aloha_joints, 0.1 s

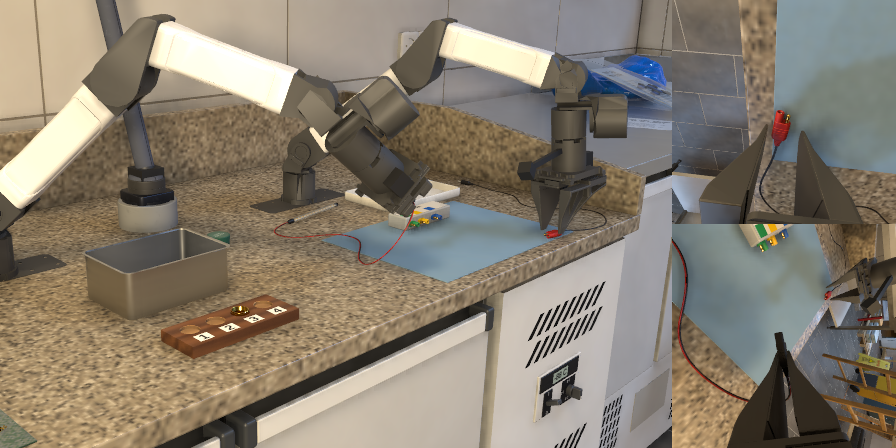R joints 41 46 63 28 62 71, 431 173 102, 14 75 -65, 27 60 75, 8. L joints -24 52 52 70 91 58, 511 468 19, 8 6 -100, -99 14 -7, 34. Camera 1181 -744 428, -67 68 -30, 71 70 2
[-0.427, 0.906, 0.909, 1.229, 1.590, 1.007, 0.45, 0.708, 0.808, 1.096, 0.497, 1.078, 1.246, 0.11]

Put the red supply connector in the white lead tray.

[-0.425, 0.930, 0.884, 1.240, 1.590, 1.009, 0.45, 0.708, 0.808, 1.096, 0.497, 1.078, 1.246, 0.00]
